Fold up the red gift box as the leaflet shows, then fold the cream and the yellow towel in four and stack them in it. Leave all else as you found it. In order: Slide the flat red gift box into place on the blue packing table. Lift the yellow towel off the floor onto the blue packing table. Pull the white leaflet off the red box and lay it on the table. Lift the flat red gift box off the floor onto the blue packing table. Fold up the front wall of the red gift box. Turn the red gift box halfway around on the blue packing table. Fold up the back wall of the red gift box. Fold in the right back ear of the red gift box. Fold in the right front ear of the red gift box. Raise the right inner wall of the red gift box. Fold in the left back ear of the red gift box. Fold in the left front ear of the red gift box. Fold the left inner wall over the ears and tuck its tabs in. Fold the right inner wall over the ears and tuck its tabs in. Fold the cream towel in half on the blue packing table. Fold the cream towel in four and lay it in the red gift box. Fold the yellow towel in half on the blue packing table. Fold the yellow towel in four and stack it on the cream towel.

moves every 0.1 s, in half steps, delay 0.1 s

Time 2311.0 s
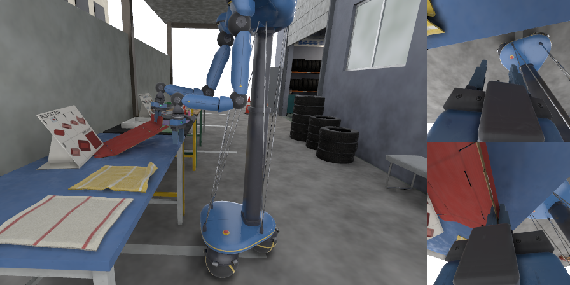C516 R396561633486598490580517558006e478516654 L453585551500600500536500593051e533524556

R558624544
R580704558
R559700541
R536646522
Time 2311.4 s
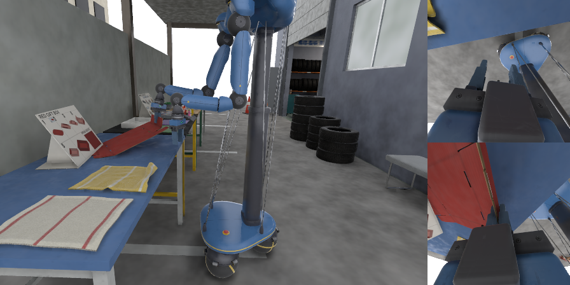C516 R403580638486598490580517558006e490521658 L453585550500600500536500593051e533525556

R504500500
R475362480
R445298459
R414280436500502500500
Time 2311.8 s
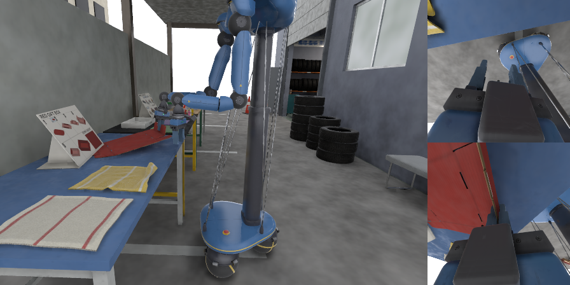C516 R403577638486598490580517558006e488520657 L453585551500600500536500593051e533524556

R444374457
R532560520
R579686554
R568704547
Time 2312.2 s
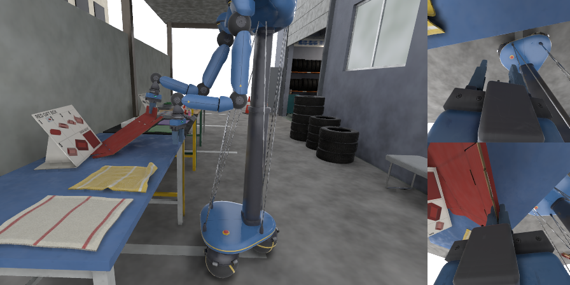C516 R400570635486599490580517557006e489521658 L453585550500600500536500593051e533525556

R546686532
R515560509
R484404486
R458314467
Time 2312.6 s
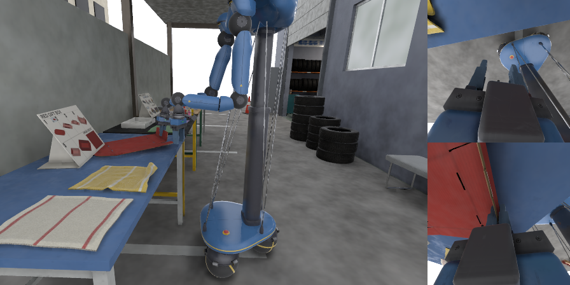C516 R407592640485598490580518557006e493522659 L453585551500600499536501593051e533524556

R427284444
R419316440500502500500
R493480493
R568646547
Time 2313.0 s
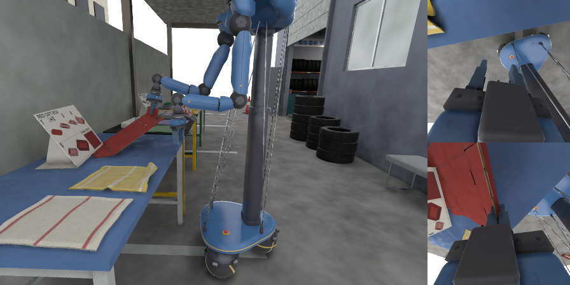C516 R395555630486598490581518557006e478516654 L453585551500600500536500593051e533524556

R578706555
R557700537
R530620517
R497464495
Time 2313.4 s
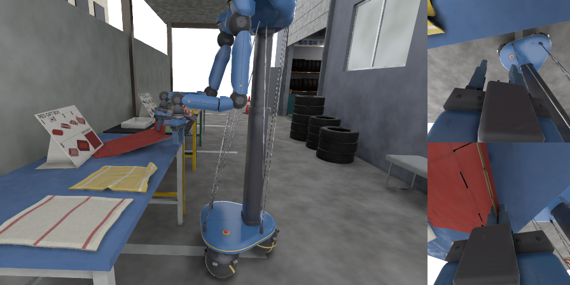C516 R408596640485598490581518556006e494522659 L453584551500600499536501593051e533524556

R469344477
R440296453501502497500
R411284434
R459408469
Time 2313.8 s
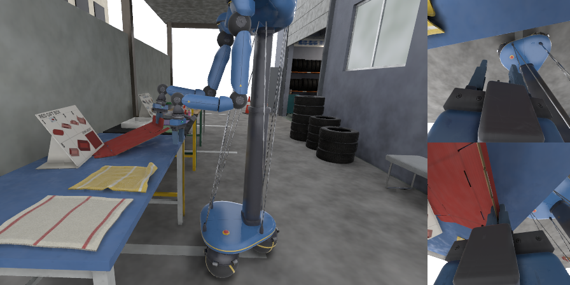C516 R399563633486598490581517556006e480517654 L453585551500600500536500593051e533524556

R546594532
R583700556
R566708544
R542664525
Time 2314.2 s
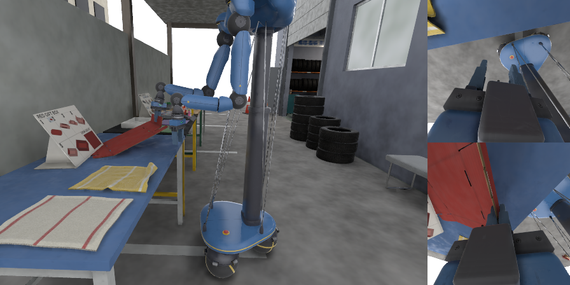C516 R405583637486598490581517556006e493522658 L453585551500600500536500593051e533524556

R508518502
R478374481
R447302460
R415282438
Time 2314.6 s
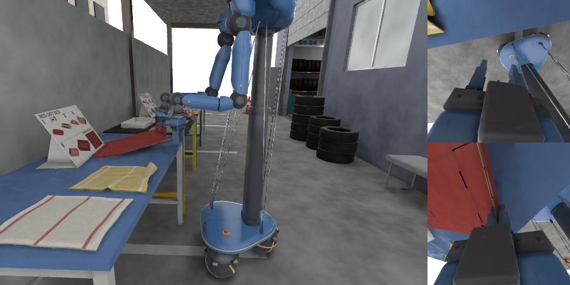C516 R405578637486599491581517556006e490521657 L453585551500600499536500593051e533524556

R437358452500502500500
R520538513
R576676553
R574712550
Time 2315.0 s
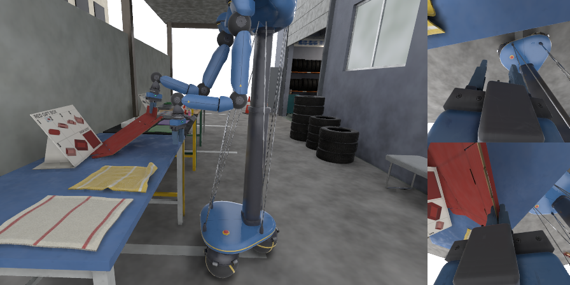C516 R401568633486599491582517555006e490521657 L453585550500600500536500593051e533525556

R552700533
R531634518
R510552505
R502512499
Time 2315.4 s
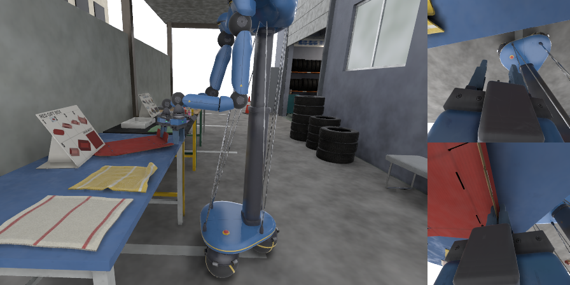C516 R411601639485598491581518555006e495522659 L453584551500600499536501593051e533524556

hold
R500498500
R497484499
R485416491
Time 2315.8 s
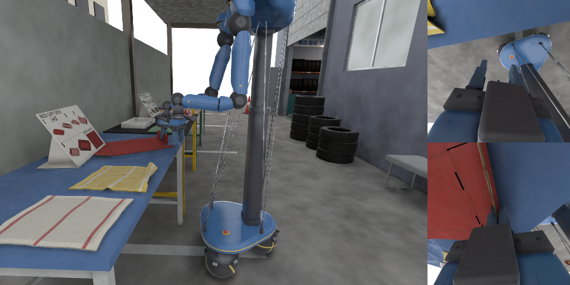C516 R411602639486599491582517555006e494522659 L453585551500600500536500593051e533524556

R472342478
R451302464
R419284443
R429344448
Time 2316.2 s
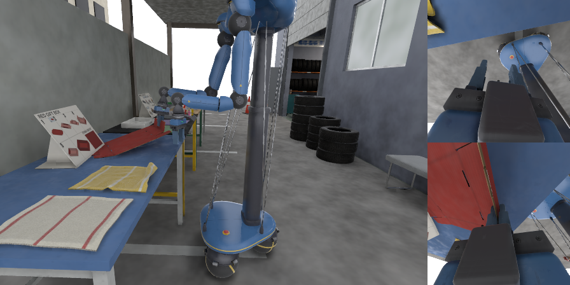C516 R402568633486599491582517555006e484519655 L453585551500600499536500593051e533524556

R510520505
R574670550
R577712551499502503500
R556700536
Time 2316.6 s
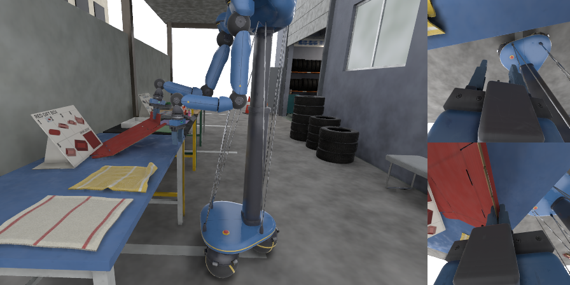C516 R405579635486599491582517555006e494522658 L453585550500600500536500593051e533525556

R522580512
R488416489
R456314468
R425284446
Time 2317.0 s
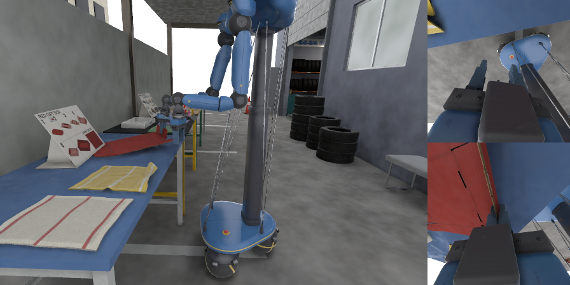C516 R407582636485598490582518554006e493521658 L453585551500600499536500593051e533524556

R419314443
R494482494
R569648546
R582712555501502502500
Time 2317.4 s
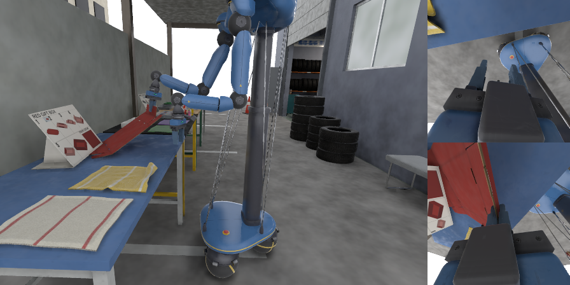C516 R400565631486599490582517554006e490521657 L453585550500600500536500593051e533525556

R559706536
R529610515
R493446493
R464330473
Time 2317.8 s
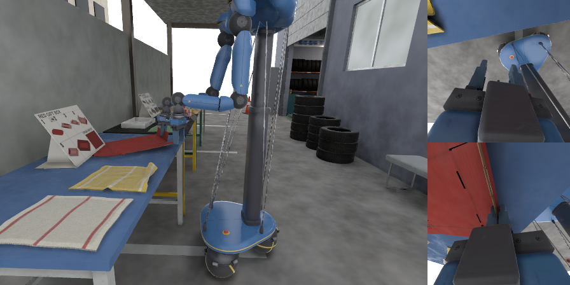C516 R411594637485598491582517554006e496522658 L453585551500600499536501593051e533524556

R431288451
R411294438
R474442481
R561624540
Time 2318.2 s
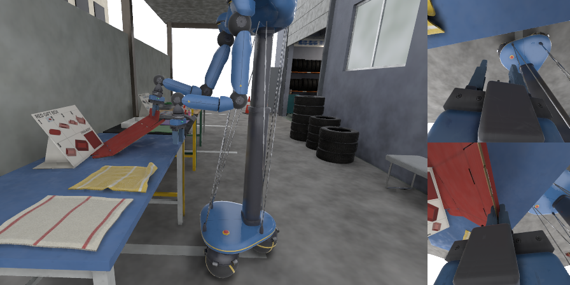C516 R396553627485598490582518554006e481517654 L453585550500600500536500593051e533524556

R585708555
R563708540
R534640521500502500500
R501482497
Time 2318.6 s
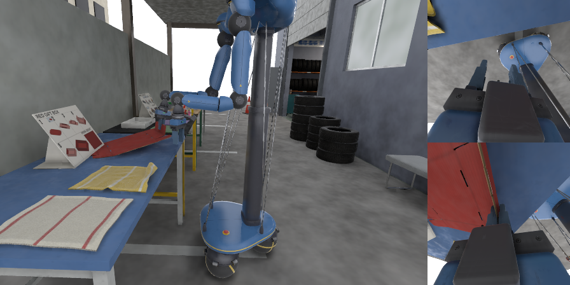C516 R411595636485598491583518554006e496522658 L453584551500600499536501593051e533524556

R473348479
R439292456
R408284437
R457406470
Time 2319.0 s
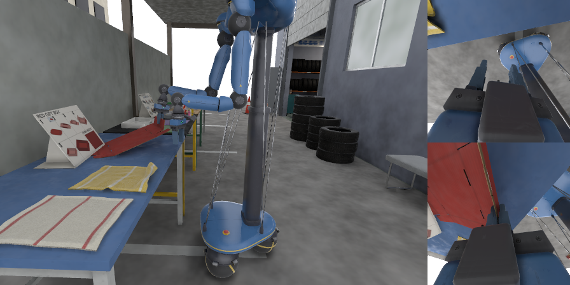C516 R402563630485598491583517553006e482518654 L453585551500600500536500593051e533524556

R548594531
R585700555
R568710544
R542666525500502500500
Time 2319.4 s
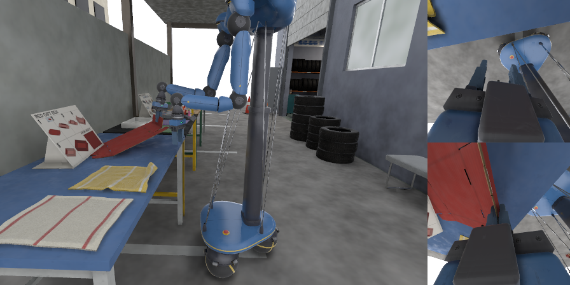C516 R408583634485598491583517553006e496522658 L453585551500600500536500593051e533524556

R508516502
R477366482
R442296461
R409278439
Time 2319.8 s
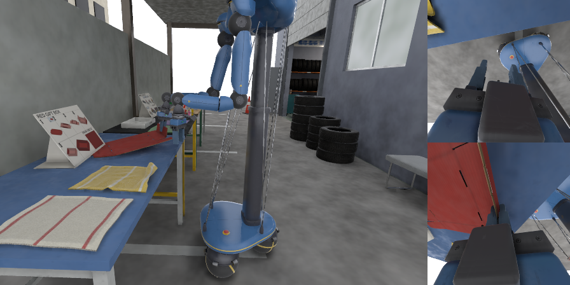C516 R408577633485599491583517553006e492521657 L453585551500600499536500593051e533524556

R442374461
R531558518
R583686552
R574710546
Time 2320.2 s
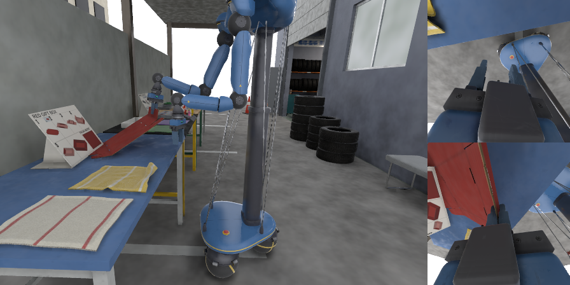C516 R404569630486599491583517553006e493521657 L453585550500600500536500593051e533525556

R550686530
R513548506500502500500
R480388484
R450302466
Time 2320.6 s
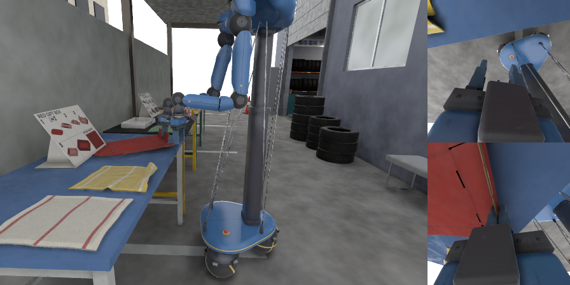C516 R412591635485598491583518552006e497522658 L453585551500600499536501593051e533524556

R415280445
R427342452
R510518505
R578668548
